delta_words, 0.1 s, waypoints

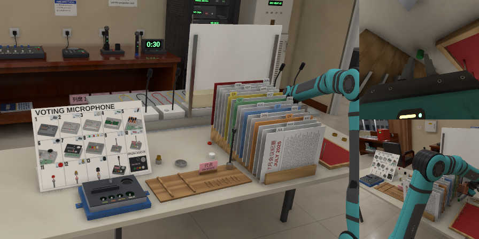R 535 702 1647, -33 85 -40, 94 29 -17, 25. Base. Camera 737, 2 37 93, 100 -7 0

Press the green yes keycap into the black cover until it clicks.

R left 1 down 10 near 1 B500501500
